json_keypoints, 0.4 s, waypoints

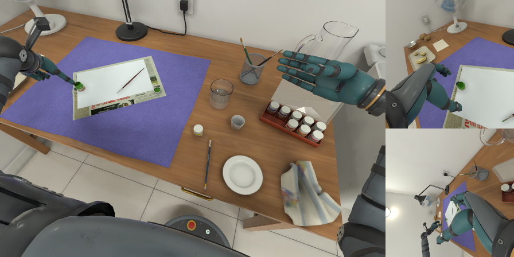R 482 -83 1046, -15 97 17, 88 21 -43, 96, tips 15 -12 123, 21 106 124, 4 106 125, -13 107 122, -28 104 102. L 420 607 865, 33 -9 -94, -26 -97 0, 85, tips 15 4 124, 23 -94 125, 6 -98 125, -10 -40 66, -21 -39 59. Camera 119 24 1282, 50 17 -85, 32 -95 0
{"right": {"points": [499.7, -200.3, 1025.7, 430.9, -95.4, 1070.7, 532.6, -71.2, 1020.5], "thumb": [14.9, -12.0, 123.1], "index": [21.1, 105.6, 124.2], "middle": [3.9, 106.3, 125.3], "ring": [-12.6, 106.7, 121.6], "little": [-28.2, 104.3, 102.2]}, "left": {"points": [380.6, 617.8, 977.4, 406.4, 556.3, 864.8, 433.4, 657.4, 864.4], "thumb": [15.2, 4.0, 124.3], "index": [23.2, -93.5, 125.5], "middle": [5.9, -97.7, 125.3], "ring": [-10.0, -40.1, 66.4], "little": [-21.1, -39.2, 59.4]}}

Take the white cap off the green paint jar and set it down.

{"right": {"points": [500.0, -200.3, 1025.5, 431.1, -95.5, 1070.6, 532.8, -71.2, 1020.5]}, "left": {"points": [414.8, 632.8, 926.6, 444.7, 586.0, 813.9, 463.9, 658.1, 813.7], "thumb": [15.2, -11.3, 124.4], "index": [24.0, -79.7, 125.4], "middle": [5.8, -80.2, 125.3], "ring": [-10.1, -40.2, 66.4], "little": [-21.6, -39.1, 59.3]}}
